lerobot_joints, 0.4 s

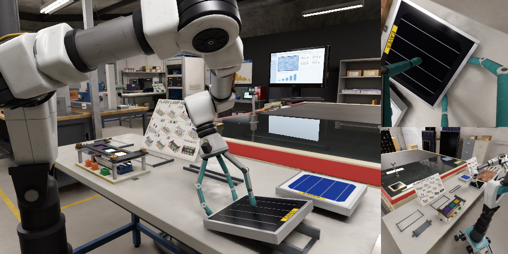R joints 110 34 -126 106 -100 80 135, 509 -217 33, 19 -38 -91, -40 81 -42, 116, tips 0 -64 199, 56 33 199, -56 33 200. Torso joints 379. Base. Camera 181 -804 374, 33 93 -18, 94 -34 -2
{"j1.pos": 110.1, "j2.pos": 33.8, "j3.pos": -125.5, "j4.pos": 106.1, "j5.pos": -100.5, "j6.pos": 79.6, "j7.pos": 135.2, "grip.pos": 67, "thumb_x.pos": 0.0, "thumb_y.pos": -64.2, "thumb_z.pos": 199.3, "index_x.pos": 56.1, "index_y.pos": 32.5, "index_z.pos": 199.4, "middle_x.pos": -55.8, "middle_y.pos": 32.9, "middle_z.pos": 199.7, "t1.pos": 379.2, "forward.pos": 0.0, "left.pos": 0.0, "turn_left.pos": 0.0}

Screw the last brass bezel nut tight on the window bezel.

{"j1.pos": 112.2, "j2.pos": 36.0, "j3.pos": -125.2, "j4.pos": 106.1, "j5.pos": -99.4, "j6.pos": 80.6, "j7.pos": 132.2, "grip.pos": 65, "thumb_x.pos": 0.0, "thumb_y.pos": -63.6, "thumb_z.pos": 199.3, "index_x.pos": 55.6, "index_y.pos": 30.5, "index_z.pos": 199.5, "middle_x.pos": -55.6, "middle_y.pos": 31.6, "middle_z.pos": 199.9, "t1.pos": 379.3, "forward.pos": 0.1, "left.pos": 0.0, "turn_left.pos": 0.0}
